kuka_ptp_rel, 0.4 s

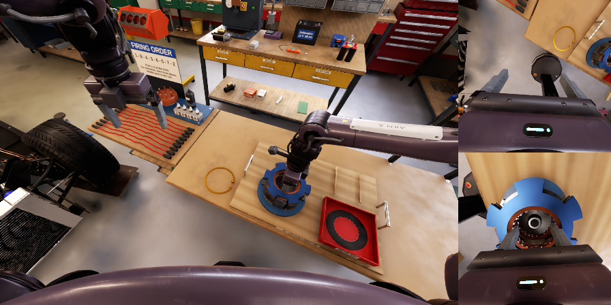R joints 94 46 -113 104 -70 -2 81, 453 -208 112, 0 1 -100, 92 -40 0, 67. L joints 153 39 -135 107 -79 43 143, 451 240 405, 0 0 -100, 0 -100 0, 110. Torso joints 869. Base. Camera 134 2 693, 62 2 -78, 3 -100 0

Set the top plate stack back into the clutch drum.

R: PTP_REL {A1 -0.36, A2 -0.08, A3 -0.10, A4 -0.13, A5 0.30, A6 -0.29, A7 -0.06}
R: GRIP(73.1)
